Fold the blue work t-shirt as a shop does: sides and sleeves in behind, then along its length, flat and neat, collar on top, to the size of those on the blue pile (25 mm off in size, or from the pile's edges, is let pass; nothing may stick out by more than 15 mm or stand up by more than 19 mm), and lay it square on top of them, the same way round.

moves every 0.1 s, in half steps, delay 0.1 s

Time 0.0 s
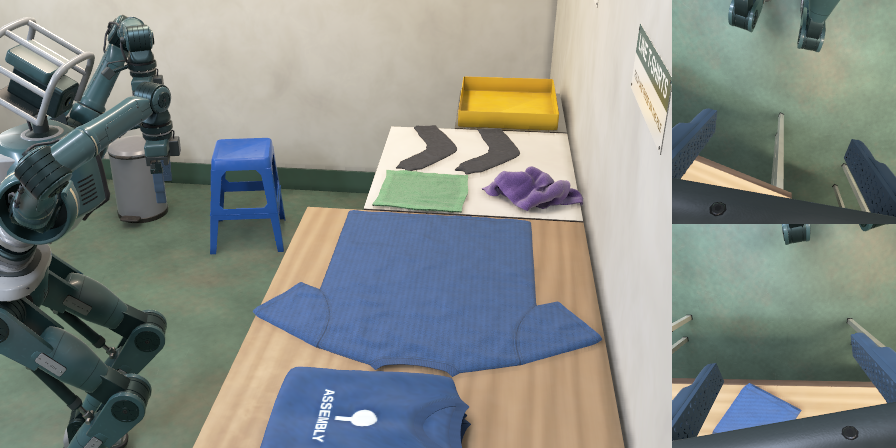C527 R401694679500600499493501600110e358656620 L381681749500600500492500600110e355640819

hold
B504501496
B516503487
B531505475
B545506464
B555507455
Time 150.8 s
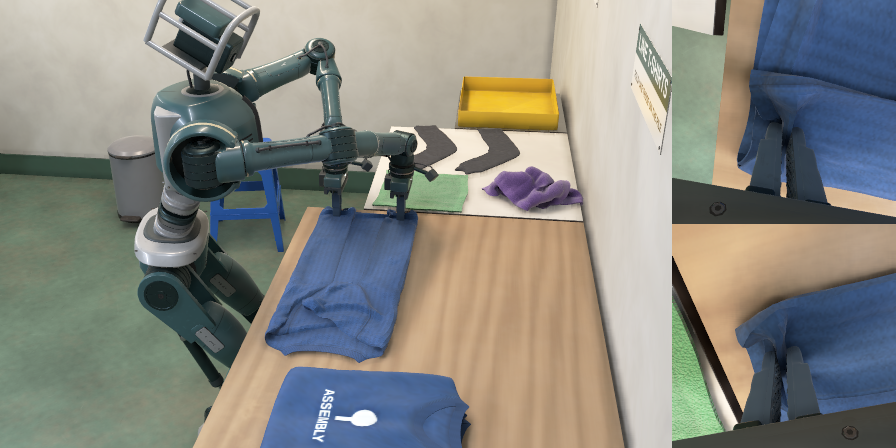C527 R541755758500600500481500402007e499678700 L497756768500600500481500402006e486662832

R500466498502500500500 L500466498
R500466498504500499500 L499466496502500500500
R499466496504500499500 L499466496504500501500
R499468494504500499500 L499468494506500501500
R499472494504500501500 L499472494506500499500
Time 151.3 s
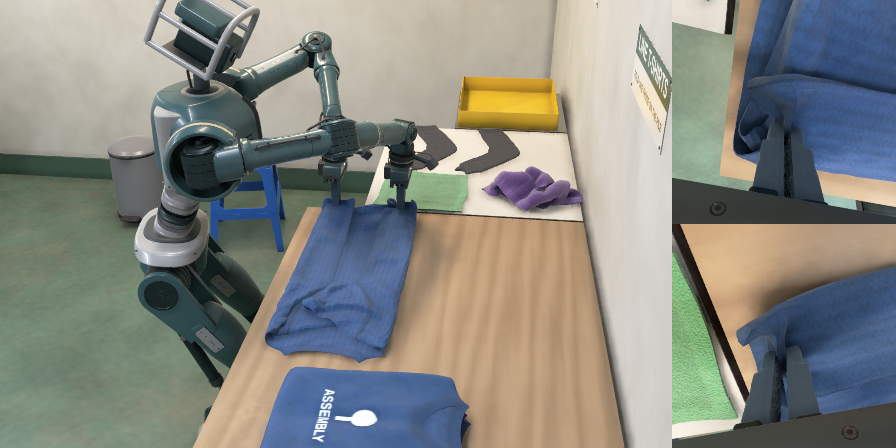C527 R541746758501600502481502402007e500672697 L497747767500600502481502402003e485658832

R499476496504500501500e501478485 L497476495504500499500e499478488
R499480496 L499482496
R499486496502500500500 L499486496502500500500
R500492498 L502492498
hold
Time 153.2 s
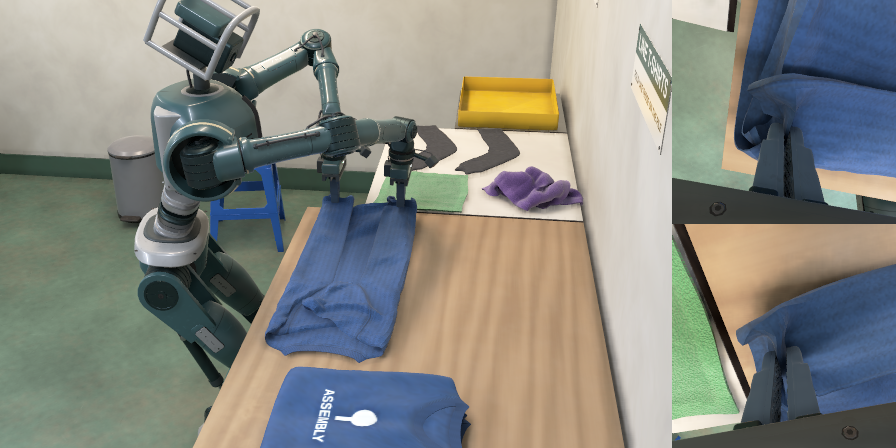C527 R541746758501600502481502402007e500671697 L496746767500600502481502402003e485656832

R501526504 L497528507
R500528502 L497526505
R500524502 L499522504
R500522502 L498520502500500500540
R500512502 L498512502500500500540
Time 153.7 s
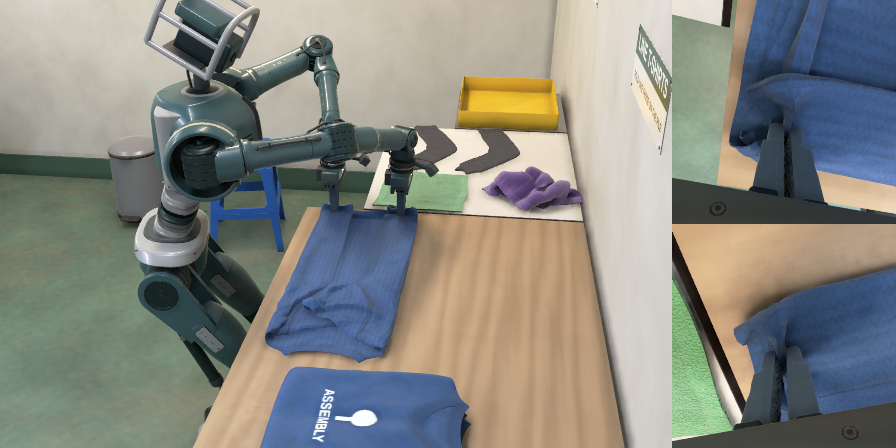C527 R541752759500600500481500402007e499676700 L495753768500600500481500402003e485661833

L498504500500500500540
hold
hold
hold
hold
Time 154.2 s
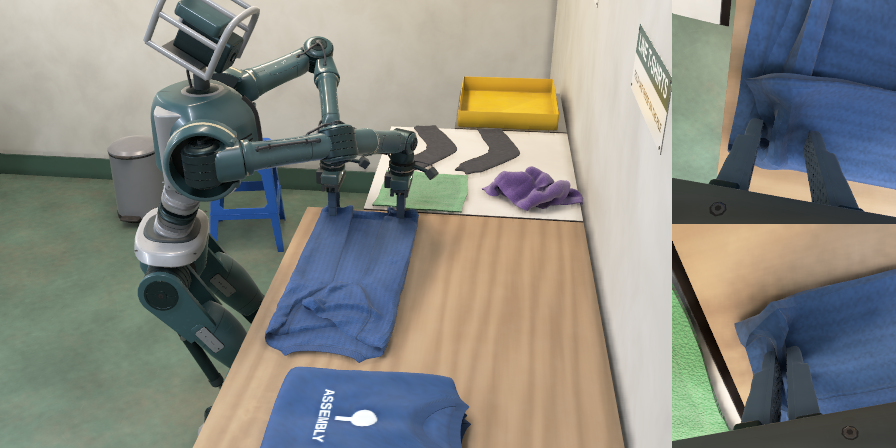C527 R541754759500600500481500402007e499677700 L495755769500600500481500402041e485662833

hold
L500498500500500500515
L502490498
L501482496
L503478493
L504478491e499480496
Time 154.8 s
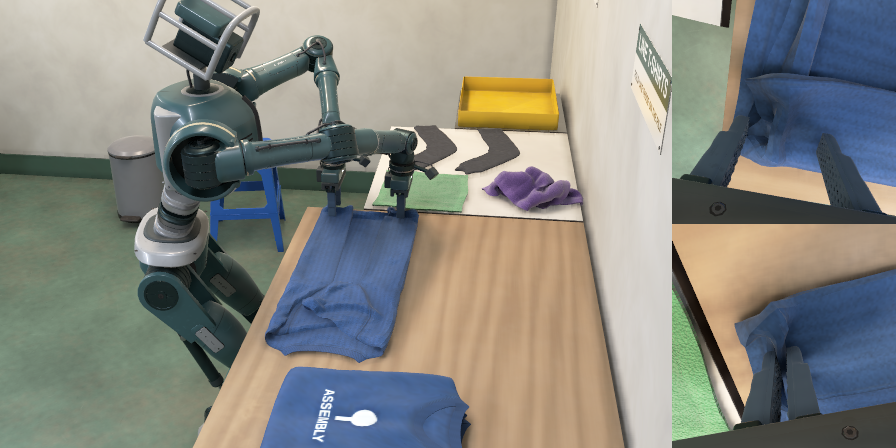C527 R541754759500600500481500402007e499677700 L495753768500600500481500402060e485661833

L505486493
hold
hold
hold
R500500500500500500523 L503500503498500500497
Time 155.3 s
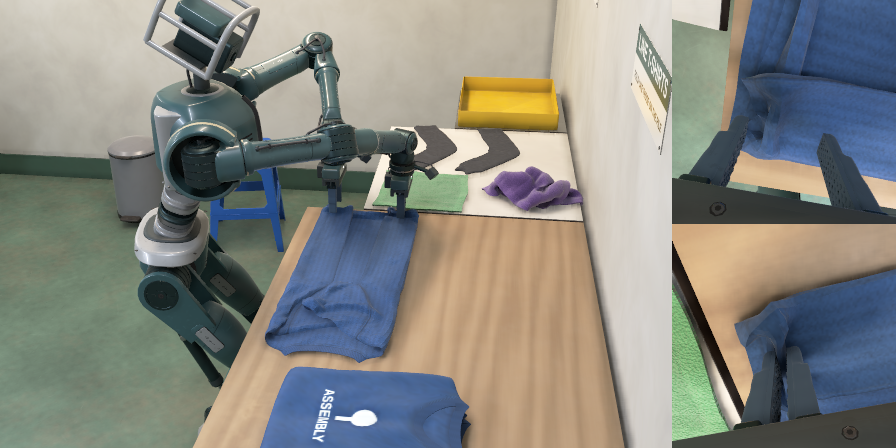C527 R541754759500600500481500402007e499677700 L496750767500600500481500402060e485658832

R500500500498500500525 L504500509496500501493
R500500502 L505502513494498501500
R499502504496500501513 L505506513494500501496
R498502502494500501500 L506510511494500501500
R498502502492500502504 L506512509494500501495
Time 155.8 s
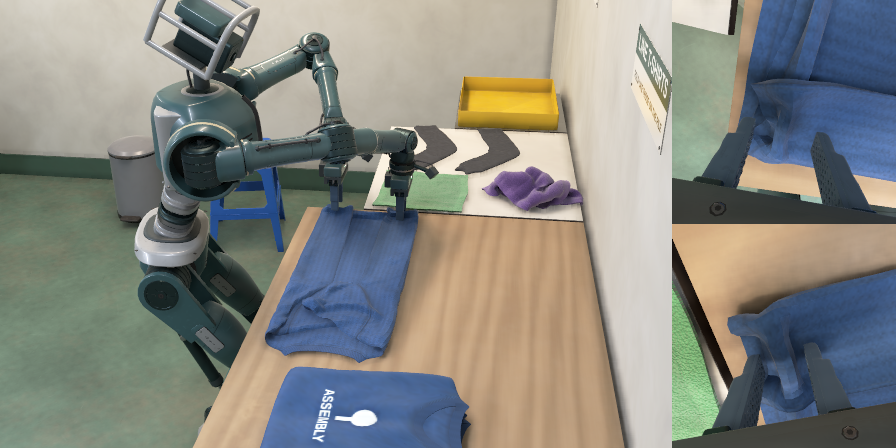C527 R541754759500600498481498402035e499677702 L497751769499600496481496402049e483659836

R499504504492500502500 L504514507494500501500
R498504502492500502500 L503516505494500499500
R500506502494500501500 L503518503
R500508500494500501500 L500520500498500500500
R500512500 L500522498
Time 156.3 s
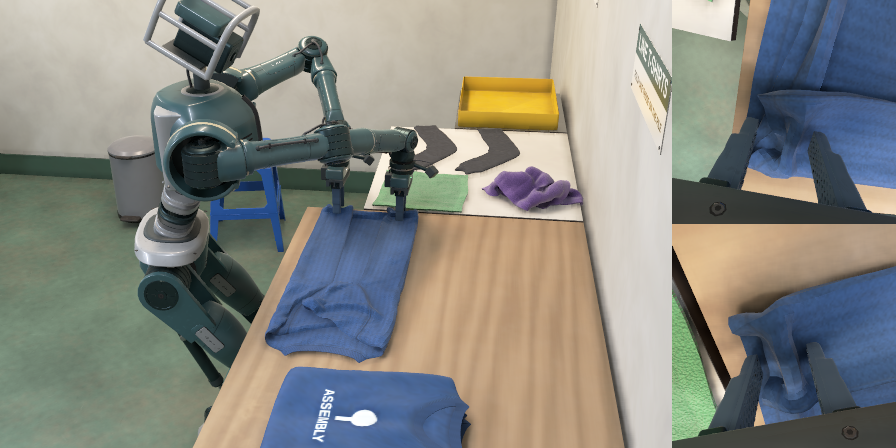C527 R541755760498600492481492402039e496680708 L498755771499600492481492402044e481663839

R500514500498500500503 L500520500
R500510500500500500503 L500512500
R500506500500500500497
hold
hold
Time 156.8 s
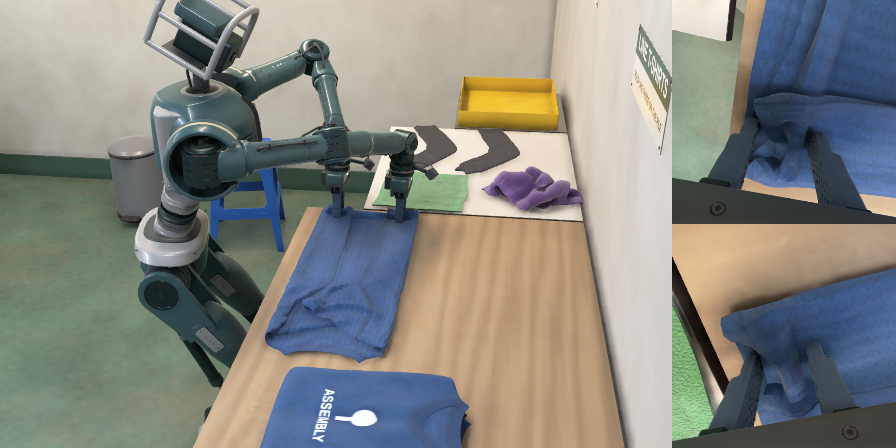C527 R541756760498600491481491402039e495682710 L498758771499600492481492402044e482665839

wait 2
R500504498498500500497 L500504498498500500495
R499504496498500500494 L499504496498500500490
R499504494 L499504494496500501500
R499504494498500500497 L499504494496500501497
R499504494496500501500 L499504494
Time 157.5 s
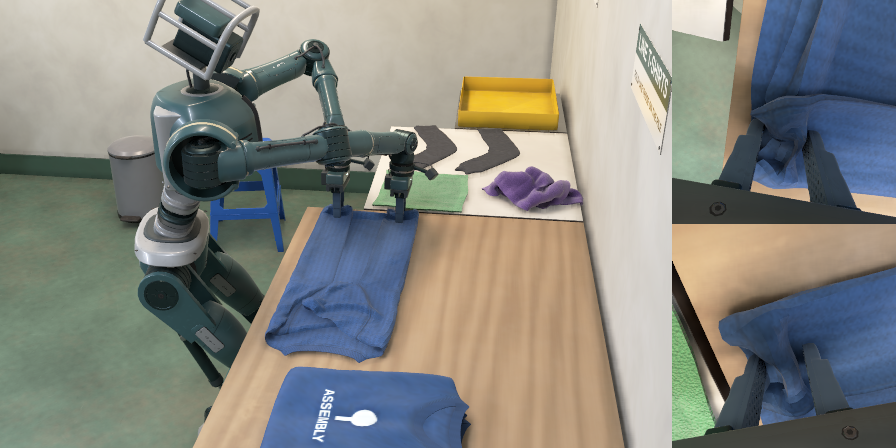C527 R541756760498600491481490402031e495681709 L498758770499600491481490402032e482665839

R499504494496500501496 L499504494496500501496
R498506492496500501500 L498504492
R499506494496500501496 L499504494495500503495
R499506494496500501500 L499504494
R499506494497500503496 L499504494494500501496
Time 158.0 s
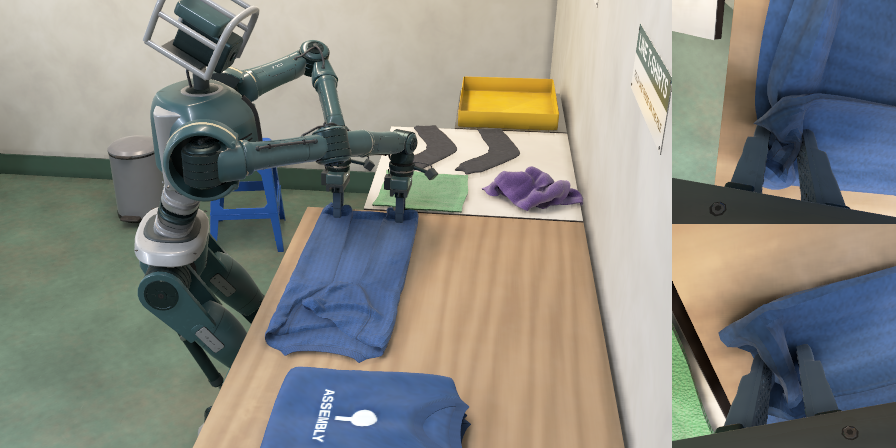C527 R541756758498599488481488403023e495682710 L498758769498599488481488403024e482666839

R499506494495500503500 L498504492494500501500
R499506494496500501495 L497504495494500501495
R499506494 L497504495
R499506494498500500496 L497504495498500500496
R501506494 L499504494
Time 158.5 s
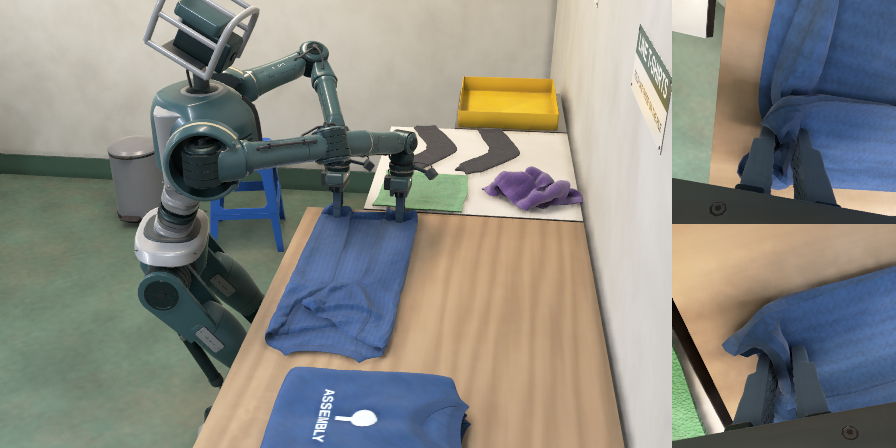C527 R540756757497599485481485403013e495682710 L497758768497599485481485403012e481667840

R499508494500498500494 L499504494500500500494
R498508492500500500494 L499504494500500500494
hold
L497504497
hold
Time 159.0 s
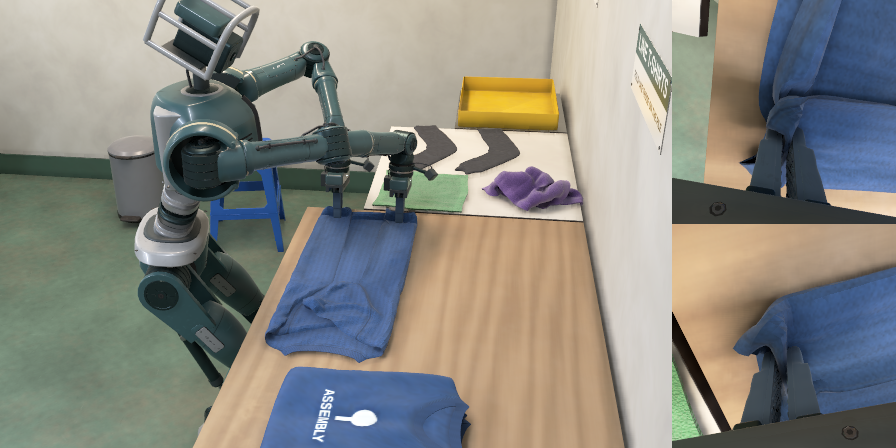C527 R540756756498599485481484403007e495681709 L497758767498599485481485403006e482667839

hold
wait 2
R501500496502500500500 L498496498502500502500
R501490496504500499500 L498488498504500501500
R502482498508500498500 L498480498506500501490
R502472500508500498500 L498472500508500498500e502474491
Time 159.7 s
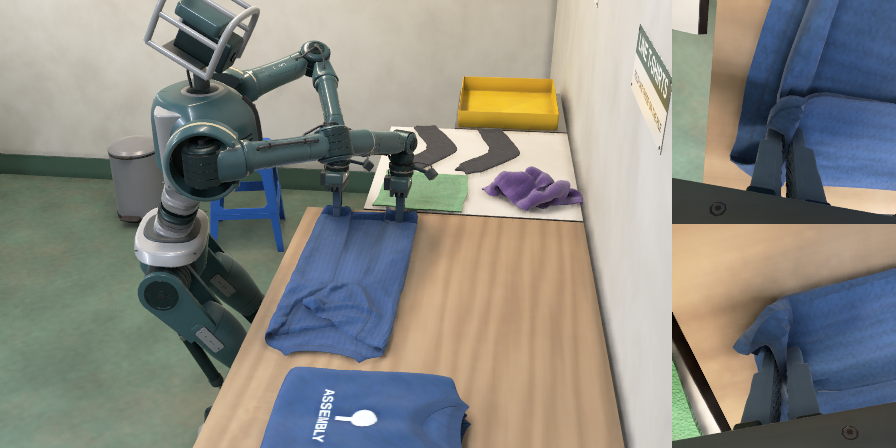C527 R540755756498599486481486403007e496680707 L497756766497599487481487403006e482666838

R502468498510500500500 L498468498508500498500e503470487
R501466496510500500500 L498468498510500498500
R499466496510500498500 L499468496510500498500
R500466498510500498500 L499468496510500498500
R501468494510500498500 L499468494510500500500
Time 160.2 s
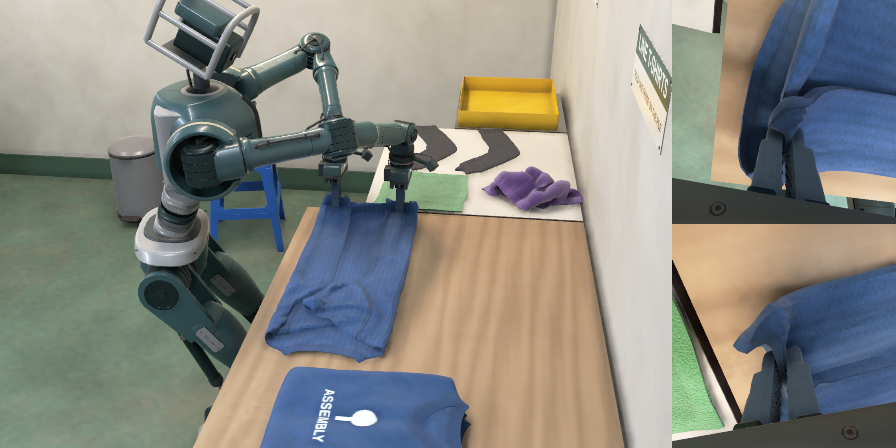C527 R540747755499600495481495402007e499672699 L497748766499600495481495402005e483659835

R501472494510500498500 L499472494510500500500
R499476494508500498500 L499476494508500498500
R499480496506500499500 L497482495506500499500
R500488498 L499488496
hold
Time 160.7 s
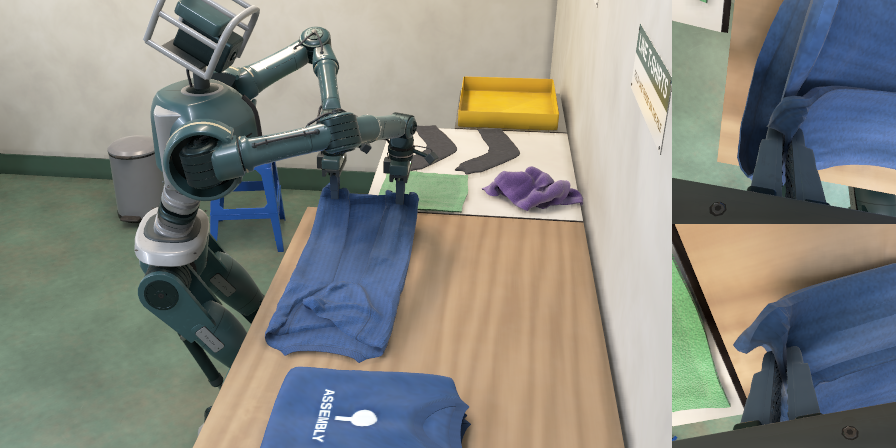C527 R540741754501600502482502402007e500667692 L496742764500600501481502402005e484654831

hold
hold
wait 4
R500498500
R500490498502500500500 L500492498502500500500
R501482496504500499500 L499484496504500499500
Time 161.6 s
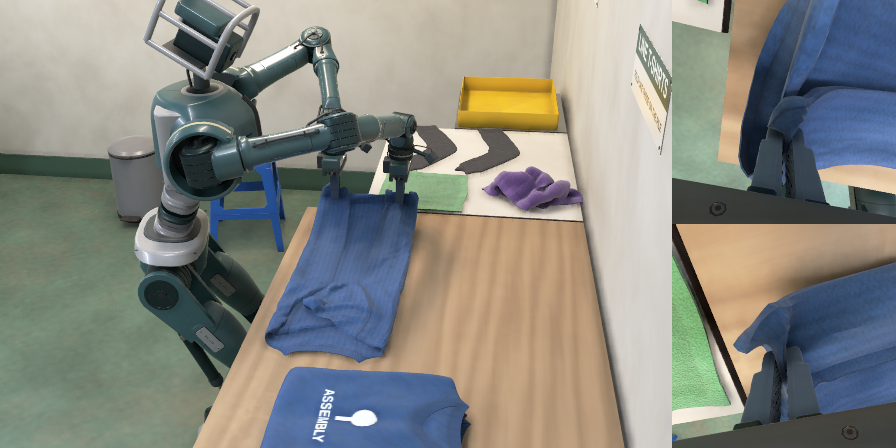C527 R540740754501600502482502402007e501666692 L496741764500600502481502402005e485654831

R500476492506500499500 L498476492506500499500
R498472490506500499500 L498472490506500499500
R497468488506500499500 L497468488506500499500
R497466488506500499500 L497468486508500498500
R499464486506500499500 L497464484508500498500
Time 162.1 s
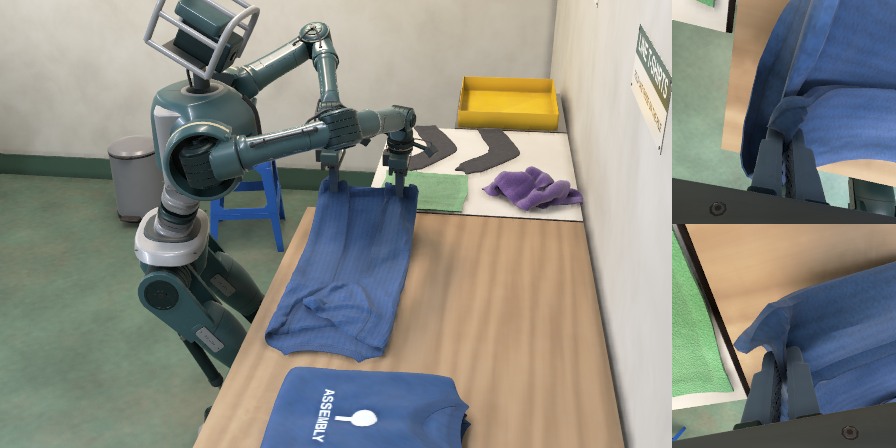C527 R540734751502600506482507402007e501662686 L496734762501600506481506402005e485650828

R497464484508500498500 L496464482508500498500e500470471
R496462482508500498500 L496464482508500498500e499470469
R496462480508500498500 L494464481508500500500e501474467
R497462478508500498500 L495464477508500500500
R497464476508500500500 L494464475508500498500
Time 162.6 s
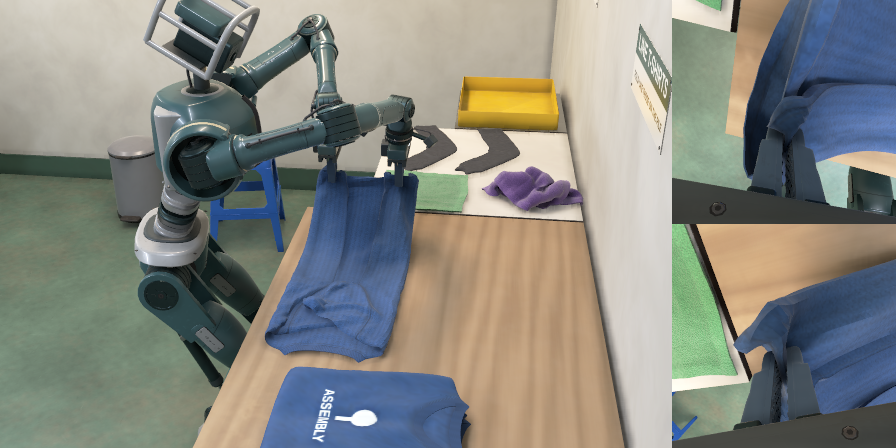C527 R539724747503599513482513403007e500656677 L495725757502599513482513403005e485643821

R496466474508500500500 L494466475508500498500
R494468473508500498500 L492468475508500498500
R494470473506500499500 L494470475508500498500
R496472474506500499500 L494472473506500499500
R494476475506500499500 L494476475506500501500
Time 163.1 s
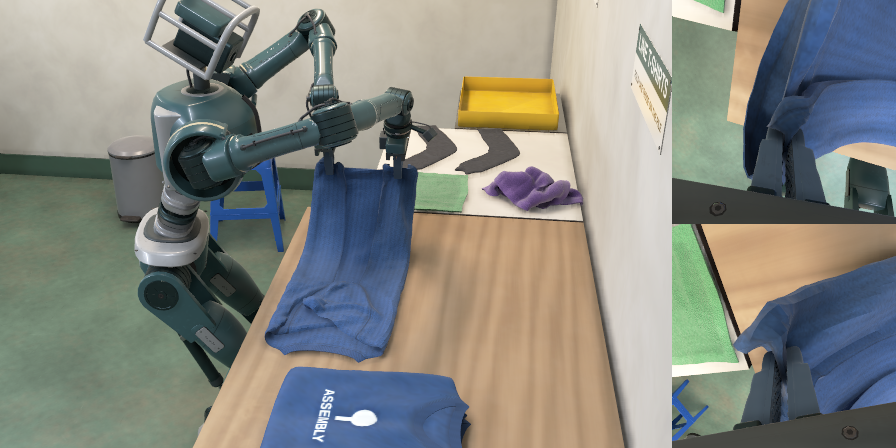C527 R538716740504598519482520404007e498652666 L494716750504598520482520404005e485637811

R495478477506500499500 L495480477506500501500
R495480479506500499500 L496482480506500499500
R499486484 L495486485
R500492490 L496492491502500500500
hold
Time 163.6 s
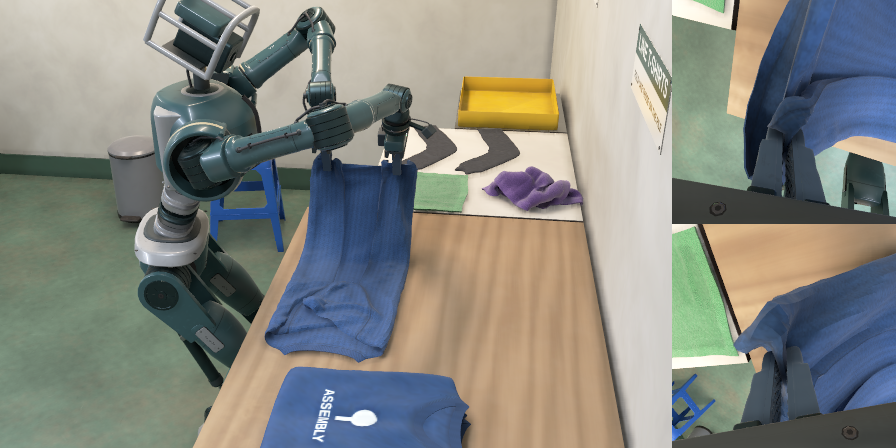C527 R537711735505597524482524405007e495650658 L492712745505597523482524405005e485634804

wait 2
L500500500
B499498500
B498495500
B498491500
B497487500
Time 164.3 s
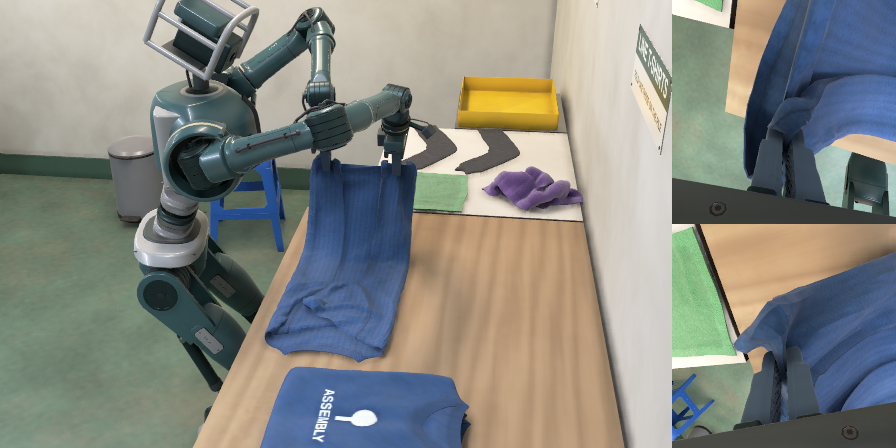C527 R536711733505597523482524405007e495650656 L492712743504597523482524405005e485634802

R500500500 B496483500
B495480500
B495477500
B494475500
B493472500
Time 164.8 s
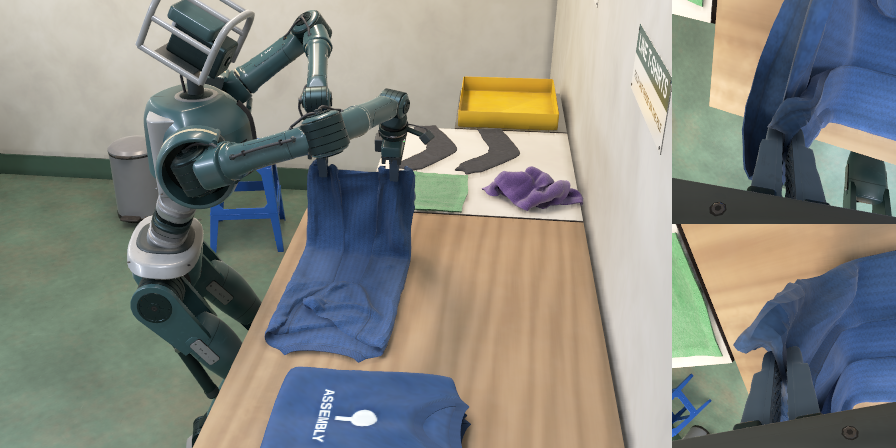C527 R534711723505597523482524405007e493650647 L490712733504597523482524405005e483634793

B493469500
B492466500
B492464500
B491463500
B491462500
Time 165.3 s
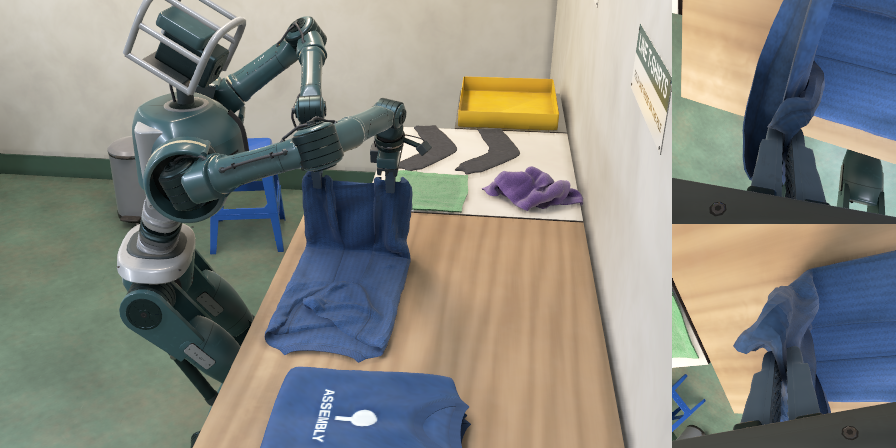C527 R531711706505597523482524405007e490650631 L486712716504597524482524405005e480634777

B491461500
B491460500
B490460500
B490459500
B490459500
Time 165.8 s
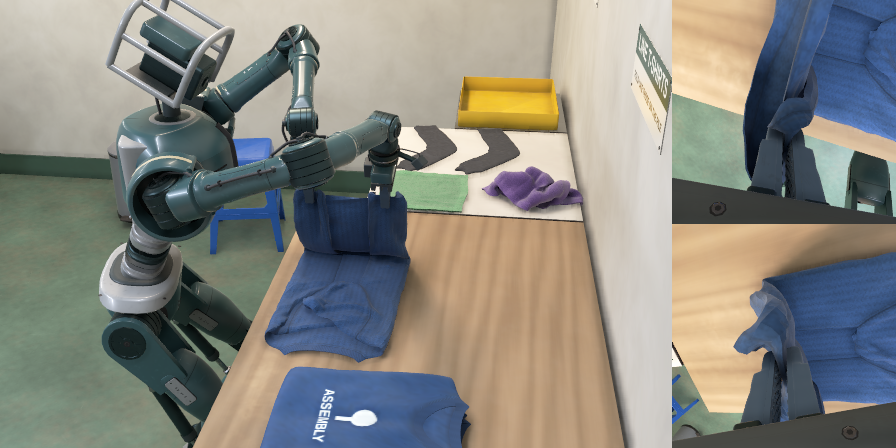C527 R526711685505597523482524405007e485650610 L482712695504597524482524405005e476634756

B491460500
B491461500
B491463499
B491464499
B492466500
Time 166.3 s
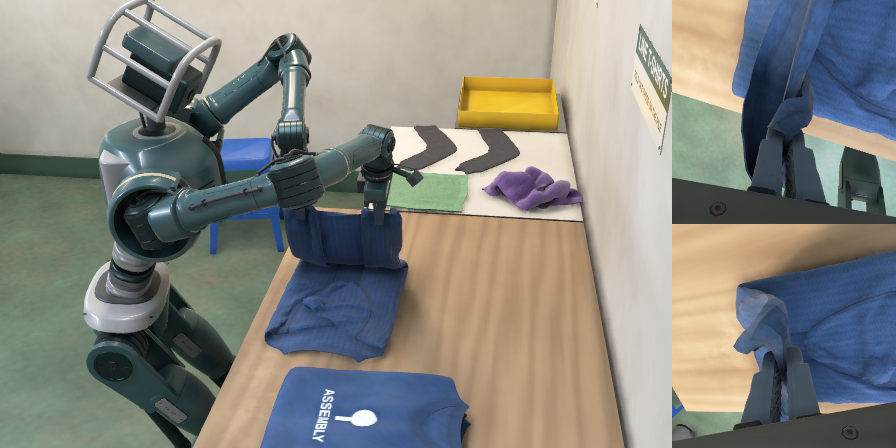C527 R522711665505597524482524405007e481650589 L478712674504597524482524405005e471634735

B493468501
B493471500
B494473500
B494476500
B495479500
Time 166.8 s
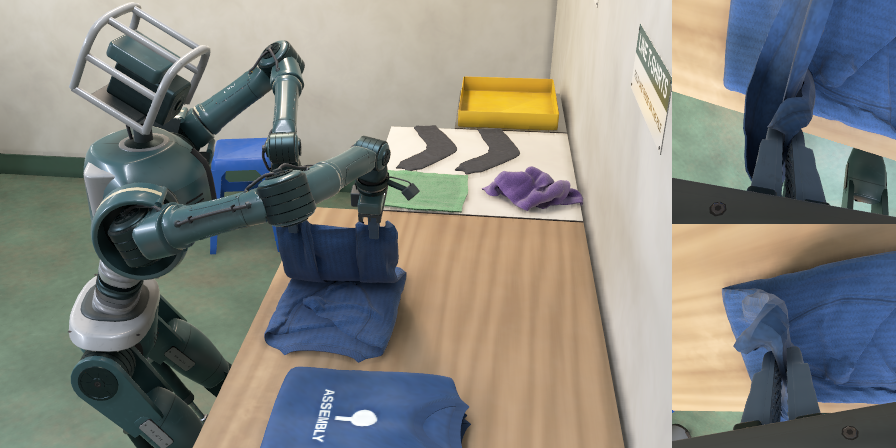C527 R518711649505597524482524405007e478650573 L474711659504597524482524405005e468634719

B496483500
B497486500
B498490500
B498493500
hold
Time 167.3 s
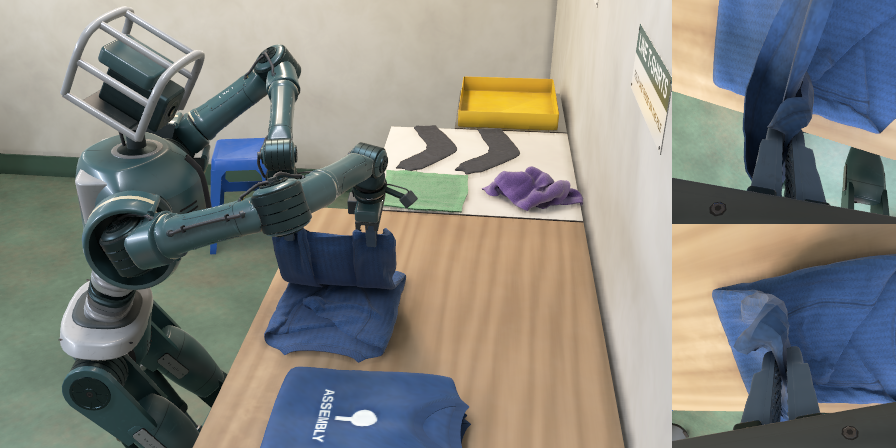C527 R517711641505597524482524405007e476650564 L473712651504597524482524405005e466634710

hold
hold
hold
hold
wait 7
R499506494502500500500 L499506494502500500500
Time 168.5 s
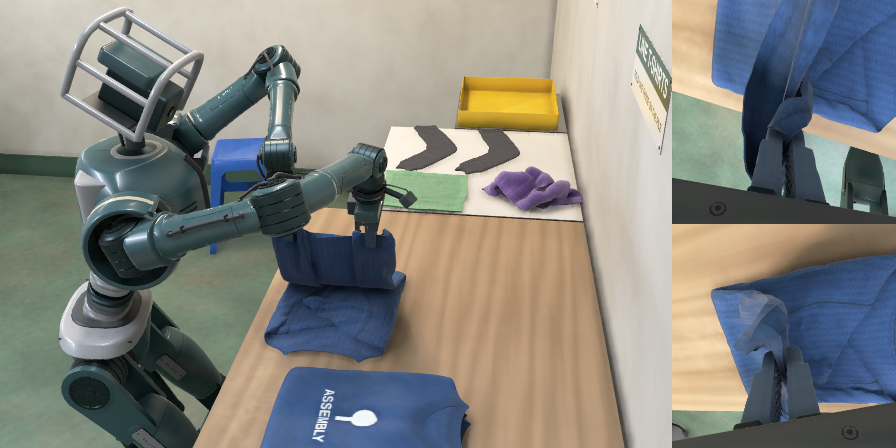C527 R517711641505597523482524405007e476650564 L473712651504597524482524405005e466634710

R500512490504500499500 L499512488504500499500
R499518484506500499500 L499518484506500499500
R499522484506500499500 L498520482
R498524482506500499500 L498524482506500499500
R500524482508500498500 L498524480506500499500
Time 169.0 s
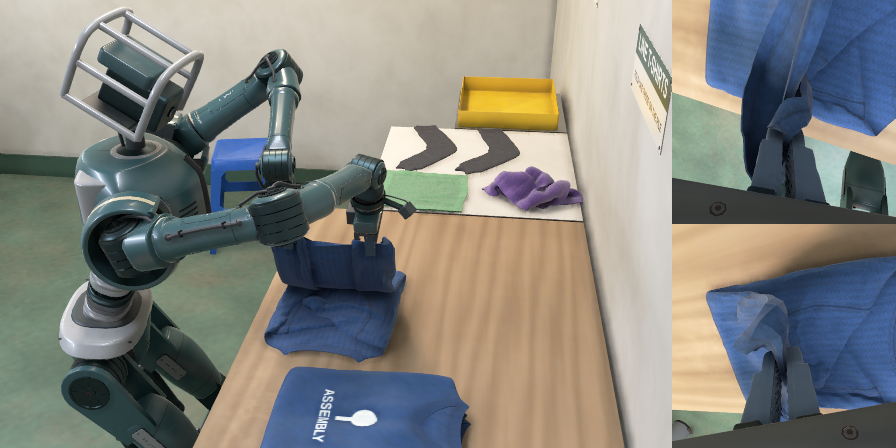C527 R516715638505596527482528406007e475652559 L472715647505596526482527405005e467635704

R500528480508500498500 L498528480508500498500
R499530478508500498500 L497530478508500498500
R498532480508500498500 L498532480508500498500
R498534480510500498500 L497532478506500499500
R498536480510500498500 L498534480508500498500
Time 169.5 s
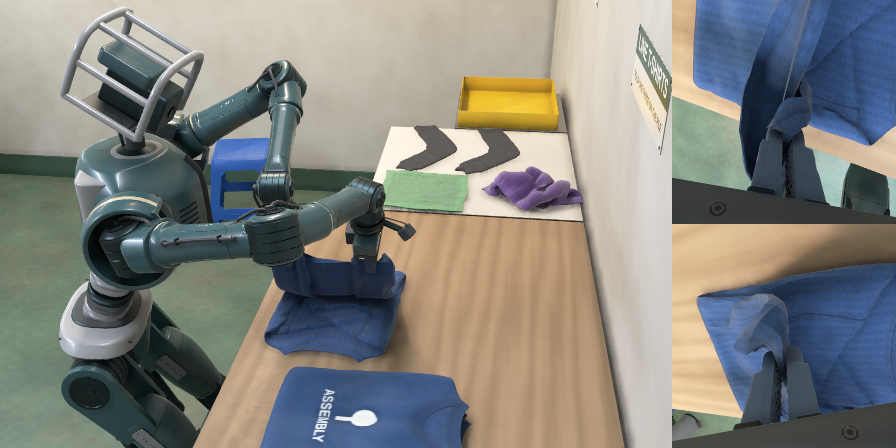C527 R516723633506594534483534408007e474657551 L472723642506594533483534407005e470638694

R498536480510502498500 L498536480508500498500
R498536482510502498500 L498536480508500498500
R500536484510500498500 L498538482510500500500
R500536484510500498500 L499536484510500498500
R499536484510500498500 L499536484508500498500
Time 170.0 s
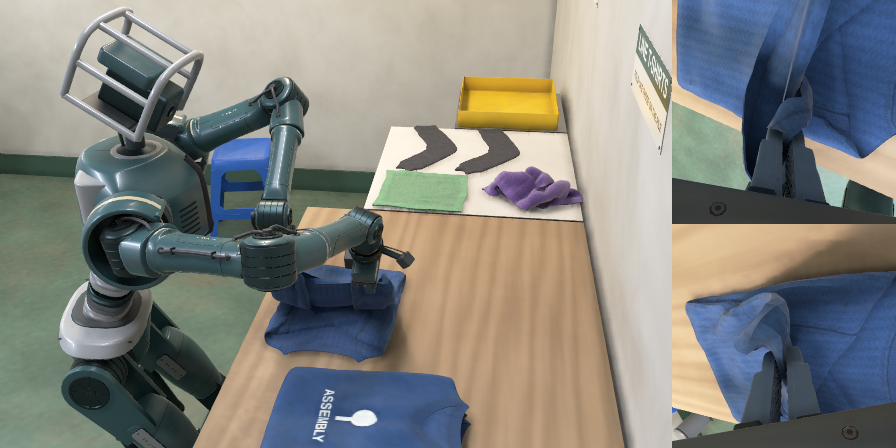C527 R516732628508590542483543411007e471664544 L471733637507591540483541410005e471644682

R499534486510500498500 L499534486508500498500
R499534488510500498500 L499534488508500498500e506536470
R500532492510500498500 L500532490508500498500e510544481
R501528494508500498500 L498530492508500498500e512548487
R499526494508500498500 L499526494506500499500e510544490
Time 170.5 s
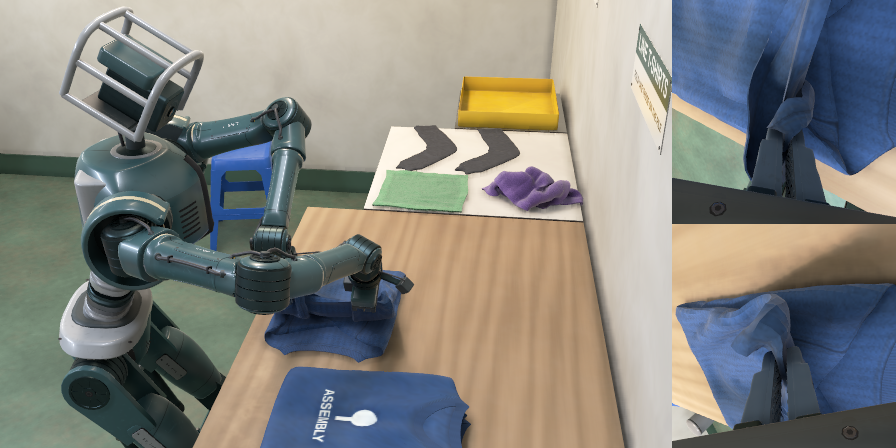C527 R515741625509586550484551415007e469672538 L471741634509588546484547413005e472653674

R499522494508500498500 L499524496506500499500e506534490
R499520496508500498500 L500522498506500499500e504532491
R500516498506502499500 L500520498506500499500e505532493
Le503520497
R500502500502500500500
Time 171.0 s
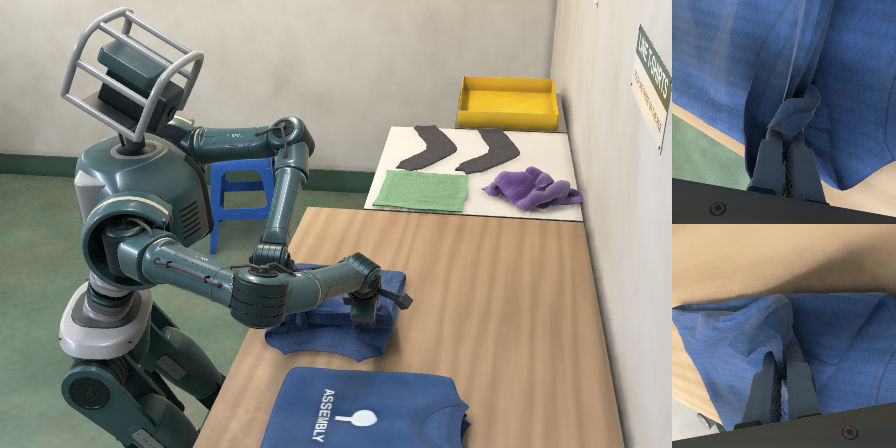C527 R515746624511583555484556418007e467676536 L471747633509586550484551416005e474663671

hold
L500500500
hold
R500502500
R501506496 L500506498
R501510494498500500519 L499510496500500500519e502516498
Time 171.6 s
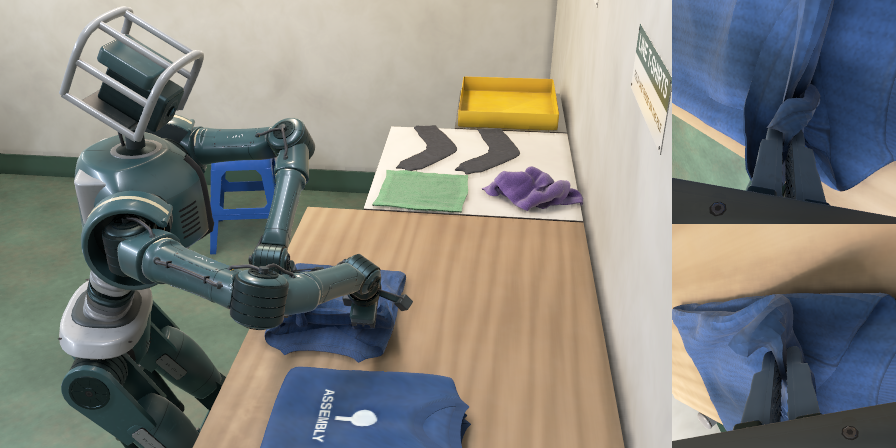C527 R515747624511583555485556419007e467677536 L471747633510586550484551416005e474664671

R499506496 L499506496498500500500e502512502
R500502500496500501500 Le504506507
L500500500498500500500
R500500498 L500502498498500500500
R498502492496500501500 L499502494496500501500
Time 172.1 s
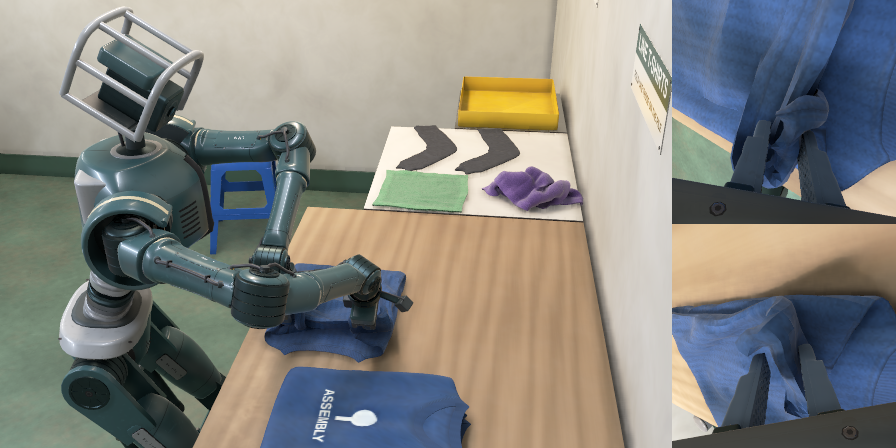C527 R515748623510584553484554418026e467677536 L471749632509587549484550415024e475666671

R497502488494500501500 L497500488494500501500
R497502486492500502500 L497500484492500502500
R496502482490500502500 L498502480490500502500
R496500480488500503500 L498502480488500503500
R496500480486500503500 L496500480488500503500
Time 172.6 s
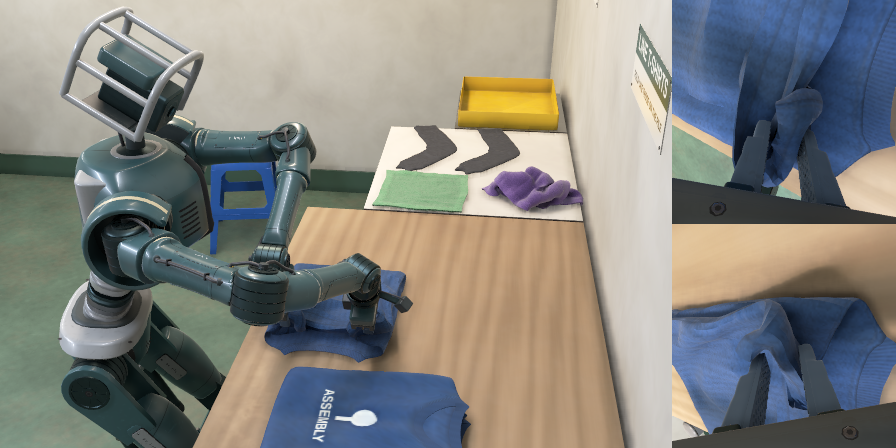C527 R514748619509587548484549414026e467675536 L470749628508590543483544412024e475666672

R495502479486500503500 L495500479488500503500
R495502477486500503500 L494500475488500503500
R494500475486500503500 L494500475486500501500
R494498475484500503500e501478504 L494500473484500501500
R494498473482498504500e504476509 L494498473484500503500
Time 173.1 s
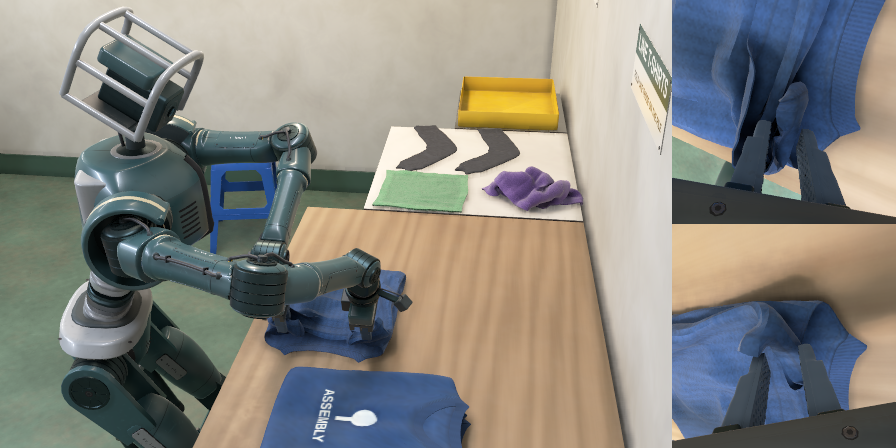C527 R513748613507593537482537409026e467672536 L469749622507594533482534407024e475667673

R494498471482498504500 L495496468484500503500
R494498471482500504500 L496494470482500504500
R494494473482500504500 L494492473482500504500
R495492477480500504500 L495490477484500503500
R498486480482500504503 L496486480484500503504
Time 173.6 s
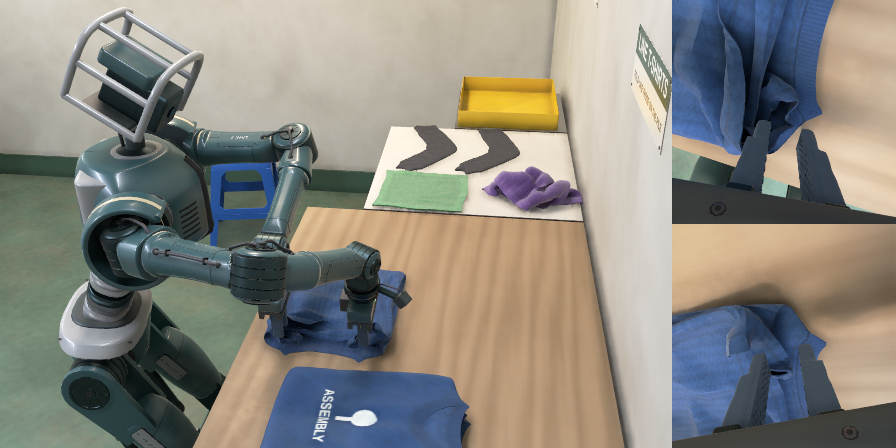C527 R512747606504598521482522404026e467667537 L467747615503598518481519404024e476668675

R499478484484500503500 L499476484484500503500
R499470486484500503504 L501466487486500501503
R500464490484500503500 L500460492488500501500
R501462496486500503509 L499460496490500502505
R501462504 L503462503492500502500
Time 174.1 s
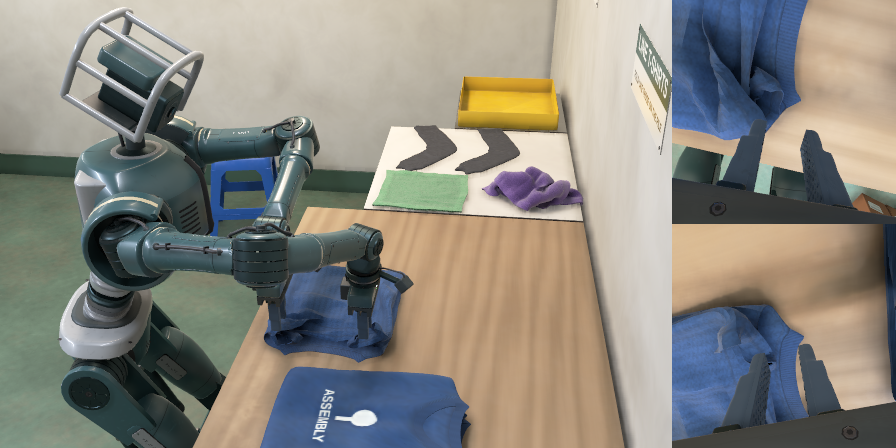C527 R511740602501600507481507402030e468661541 L467740611502600506481506402035e477665680

R503462512494500501505 L505464513496500501504
R504464520 L507466521498500500500
R508466527496498501504 L506466527498500500504
R507468531 L507468531496500501500
R508468535498500500504 L508470535496500501503
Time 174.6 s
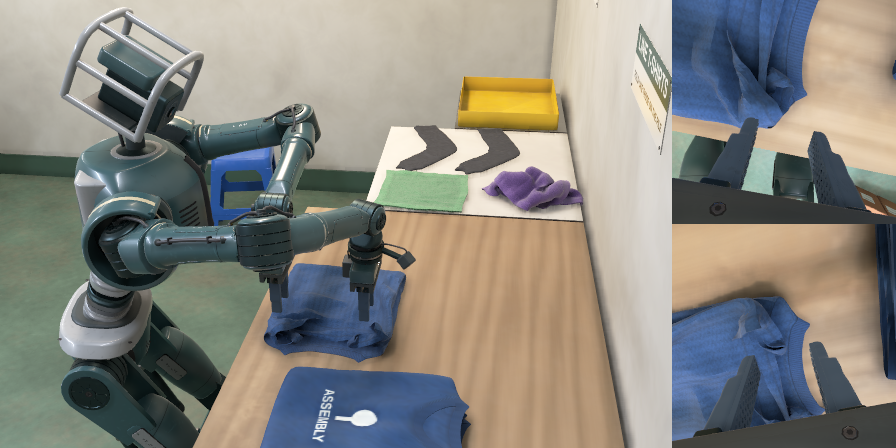C527 R513730607500600503482503402044e470656545 L468730616501600502481502402044e478661687

R508470535498500500500 L510472535
R508472535496500501500 L510474535498500500503
R508476535 L507476533
R506480529 L506480529
R504488518 L504488518
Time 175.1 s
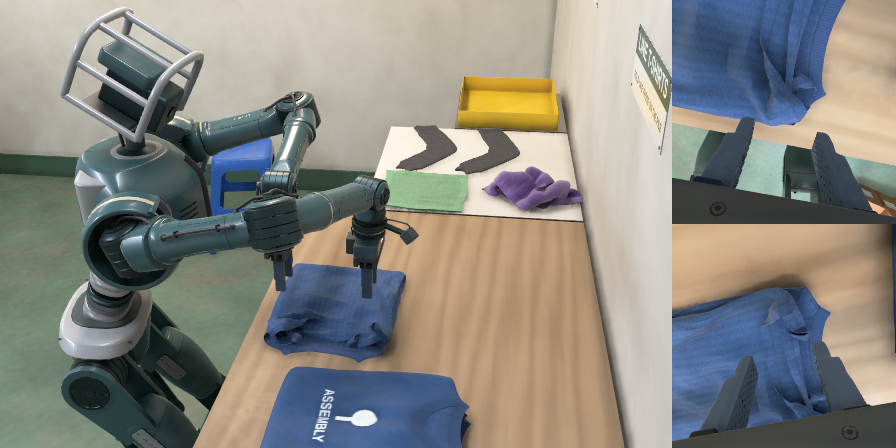C527 R515723616500600500482500402048e473653554 L470724625500600500481500402050e477657698

R501496506500500500503
hold
hold
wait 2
B500501500
B502504500
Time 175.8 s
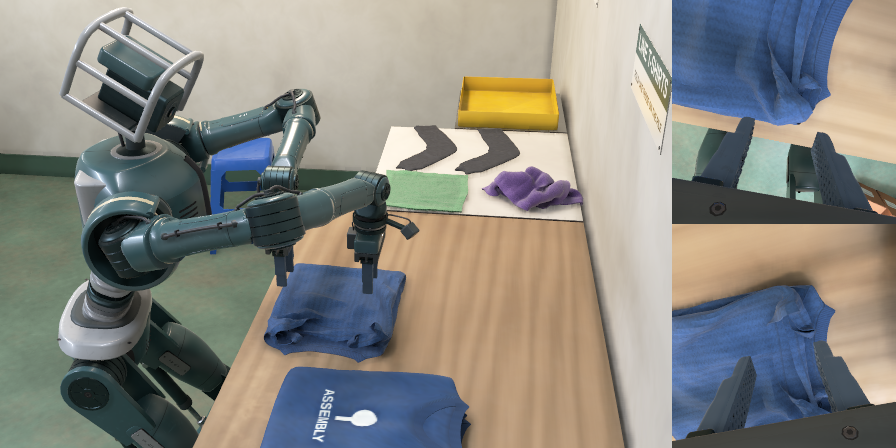C527 R515722617500600500482500402051e474652556 L471723626500600500481500402050e477656701

B504511500
B507518500
B509525499
B511529499
R500500500 B513533499
